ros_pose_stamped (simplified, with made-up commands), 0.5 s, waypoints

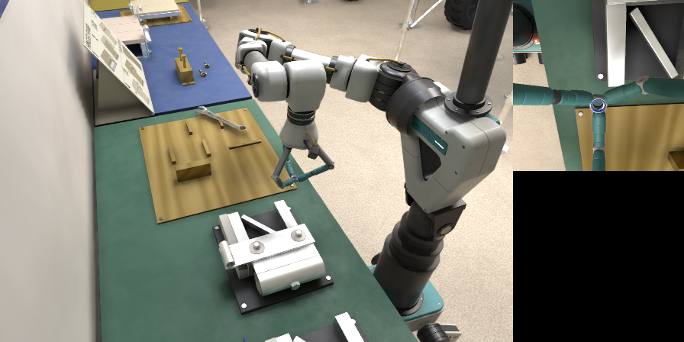R 381 -93 95, 0 0 -100, 87 -50 0, 14, tips 0 -13 166, 12 6 167, -12 8 167. Base. Camera 658 509 730, -21 -72 -66, -96 28 0
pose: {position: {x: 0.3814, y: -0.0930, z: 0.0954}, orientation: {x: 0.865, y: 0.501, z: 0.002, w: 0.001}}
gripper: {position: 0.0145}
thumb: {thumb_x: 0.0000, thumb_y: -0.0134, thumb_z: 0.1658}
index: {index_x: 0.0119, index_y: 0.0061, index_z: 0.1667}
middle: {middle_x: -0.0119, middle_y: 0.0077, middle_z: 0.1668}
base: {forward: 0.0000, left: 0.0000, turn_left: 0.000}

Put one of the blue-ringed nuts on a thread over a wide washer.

pose: {position: {x: 0.4073, y: -0.0055, z: 0.1112}, orientation: {x: 0.491, y: 0.871, z: 0.000, w: 0.000}}
gripper: {position: 0.0010}
thumb: {thumb_x: 0.0000, thumb_y: -0.0083, thumb_z: 0.1634}
index: {index_x: 0.0019, index_y: 0.0031, index_z: 0.1617}
middle: {middle_x: -0.0039, middle_y: 0.0008, middle_z: 0.1618}
base: {forward: -0.0001, left: -0.0001, turn_left: 0.000}
